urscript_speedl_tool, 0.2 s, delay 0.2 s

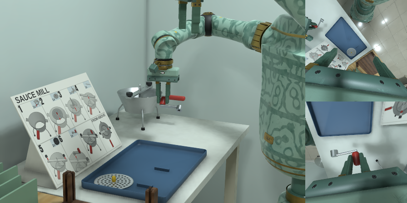R 44 440 1725, 1 100 1, -98 0 21, 20. L 105 141 1405, 0 100 0, 23 0 -97, 110. Base. Camera 612, 0 25 97, 100 -1 0

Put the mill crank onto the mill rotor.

speedl(in_tool([-0.172, 0.137, -0.030, -0.05, -0.65, -0.22]), a=5) # right
rq_move(255) # right
speedl(in_tool([0.000, 0.000, 0.000, 0.00, 0.00, 0.00]), a=5) # left
rq_move(0) # left
set_base([0.000, 0.000, 0.00])
